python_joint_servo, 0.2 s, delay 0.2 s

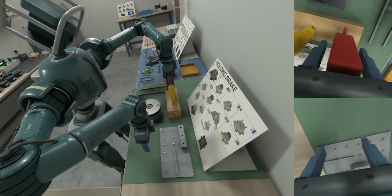R joints 114 53 -121 123 -84 72 -121, 375 -210 123, 0 1 -100, -11 99 1, 70. L joints 103 37 -101 101 -81 85 -110, 459 140 169, 0 0 -100, -12 99 0, 62. Torso joints 424. Base. Camera 526 -527 637, -24 73 -64, 97 14 -20
right.servo_j([1.981, 0.925, -2.109, 2.150, -1.466, 1.259, -2.114])
right.gripper.move(0.070)
left.servo_j([1.791, 0.638, -1.760, 1.762, -1.407, 1.479, -1.920])
left.gripper.move(0.062)
torso.move(0.424)
base.move(0.000, 0.000, 0.000)

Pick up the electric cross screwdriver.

left.gripper.move(0.002)
